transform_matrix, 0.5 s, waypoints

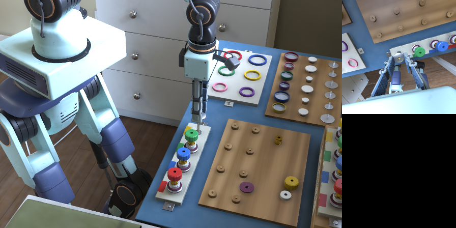R 373 134 88, 0 0 -100, 36 -93 0, 32. Base. Camera 949 -699 873, -49 61 -62, 78 63 0
matrix: 0.931 0.365 0.004 0.373 0.365 -0.931 0.005 0.134 0.006 -0.003 -1.000 0.088; gripper: 0.032
base: 0.000 0.000 0.000

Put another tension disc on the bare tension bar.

matrix: 0.931 0.365 0.004 0.373 0.365 -0.931 0.004 0.134 0.006 -0.002 -1.000 0.068; gripper: 0.021
